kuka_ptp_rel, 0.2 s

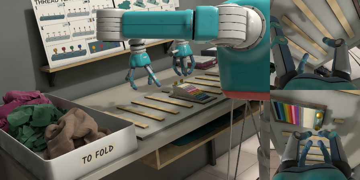R joints 73 37 -61 104 80 -99 127, 425 -104 107, 0 -1 -100, 67 -74 1, 25, tips 0 -20 123, 19 0 123, 0 19 123, -19 0 123. L joints 90 48 -83 100 -84 80 -33, 462 149 124, 0 -1 -100, -21 -98 1, 57, tips 0 35 124, 97 0 108, 0 -36 123, -95 0 110. Torso joints 415. Base. Camera -318 1101 456, 63 -73 -27, -77 -62 -13

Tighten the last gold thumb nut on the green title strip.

R: PTP_REL {A1 -2.50, A2 7.87, A3 1.67, A4 7.19, A5 1.71, A6 0.19, A7 -13.11}
L: PTP_REL {A1 -0.07, A2 0.10, A3 0.00, A4 0.01, A5 -0.01, A6 -0.05, A7 -0.10}
L: GRIP(57.7)
